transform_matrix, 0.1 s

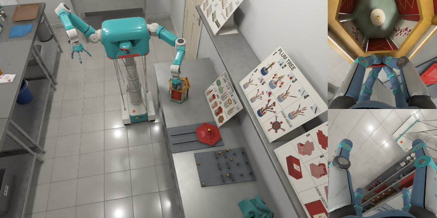R 293 -385 1283, 0 0 -100, 0 100 0, 126, tips 0 -73 123, 72 0 123, 0 72 123, -72 0 123. L 580 380 1052, 8 10 -99, -24 97 7, 6, tips 0 10 123, 10 0 123, 0 -10 124, -11 0 123. Base. Camera 1787 41 2451, -58 11 -81, 18 98 0
right matrix: -1.000 -0.001 -0.002 0.293 -0.001 1.000 0.001 -0.385 0.002 0.001 -1.000 1.283; gripper: 0.126; thumb: 0.000 -0.073 0.123; index: 0.072 0.000 0.123; middle: 0.000 0.072 0.123; ring: -0.072 0.000 0.123
left matrix: -0.967 -0.242 0.083 0.580 -0.234 0.967 0.097 0.380 -0.104 0.074 -0.992 1.052; gripper: 0.006; thumb: 0.000 0.010 0.123; index: 0.010 0.000 0.123; middle: 0.000 -0.010 0.124; ring: -0.011 0.000 0.123
base: 0.000 0.000 0.000

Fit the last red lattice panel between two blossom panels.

right matrix: -1.000 -0.001 -0.001 0.293 -0.001 1.000 0.000 -0.385 0.001 0.000 -1.000 1.283
left matrix: -0.967 -0.242 0.083 0.580 -0.234 0.967 0.097 0.380 -0.104 0.074 -0.992 1.053; gripper: 0.024; thumb: 0.000 0.023 0.122; index: 0.023 0.000 0.122; middle: 0.000 -0.024 0.122; ring: -0.024 0.000 0.122
